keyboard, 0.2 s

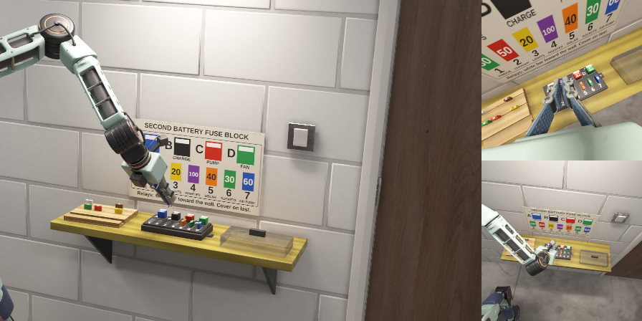R -172 516 1668, 35 71 61, 87 0 -49, 5. Base. Camera 1355, 1 23 97, 100 -6 0

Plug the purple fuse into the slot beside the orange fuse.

> d12 f1 s11 q7 x5
